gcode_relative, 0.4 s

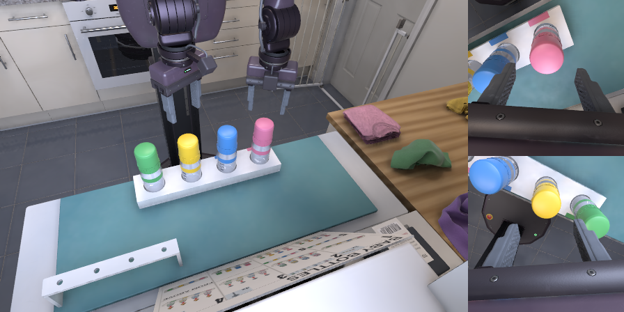R 398 -56 277, 0 0 -100, 50 -87 0, 64. L 400 152 236, 0 0 -100, 50 87 0, 70. Base. Camera 905 -138 670, -63 26 -73, 35 94 3

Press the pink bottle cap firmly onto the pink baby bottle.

T2 G91 G1 X1.0 Y0.1 Z-49.2 A0.1 B0.3 C0.0 S70.2
